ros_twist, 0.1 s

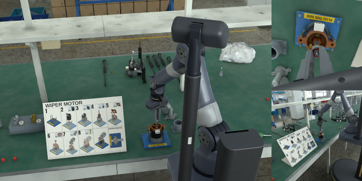R 430 174 169, 1 0 -100, -44 90 0, 13. Base. Camera -940 446 1200, 84 -10 -53, -13 -99 -2

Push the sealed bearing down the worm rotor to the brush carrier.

twist: {linear: {x: 0.001, y: -0.005, z: -0.047}, angular: {x: 0.00, y: 0.00, z: 0.00}}
gripper: {position: 0.013}
cmd_vel: {linear: {x: 0.000, y: 0.000}, angular: {z: 0.00}}
